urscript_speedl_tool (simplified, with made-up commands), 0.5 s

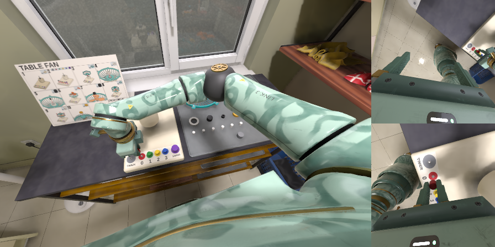R -190 456 193, -1 100 0, -22 0 98, 18. L -468 170 13, 1 100 0, 82 0 57, 110. Base. Head -18 55. Camera 556, 0 82 58, 100 0 0

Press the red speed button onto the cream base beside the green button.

right: speedl(in_tool([0.000, -0.001, 0.073, 0.00, 0.00, 0.00]), a=5)
right: rq_move(255)
left: speedl(in_tool([0.000, 0.000, 0.000, 0.00, 0.00, 0.00]), a=5)
left: rq_move(0)
set_base([0.000, 0.000, 0.000])
set_head([0.00, 0.00])
